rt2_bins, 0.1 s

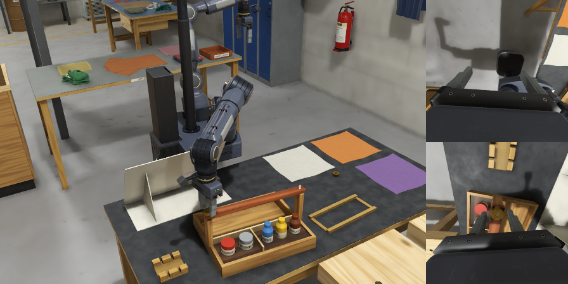R -227 -678 206, -1 0 -100, -23 97 0, 46. L 407 272 483, 0 0 -100, 0 -100 0, 110. Base. Camera -620 -1711 1060, 33 81 -48, 92 -40 -4

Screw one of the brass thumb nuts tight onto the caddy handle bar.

0 128 128 127 128 129 138 162 128 128 128 128 128 128 0 128 128 128
